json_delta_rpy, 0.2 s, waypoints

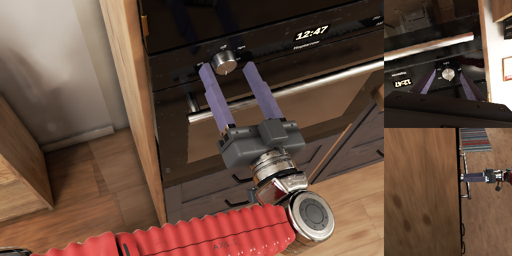R 568 -183 1287, 70 71 0, -66 65 37, 79. Camera 169 -297 1889, 41 18 -89, 44 -90 2

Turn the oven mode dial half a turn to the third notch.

{"arm": {"position": {"x": -47.1, "y": -51.1, "z": 0.0}, "rotation": {"roll": -0.1, "pitch": -0.1, "yaw": -0.2}, "grip": 1.00}}
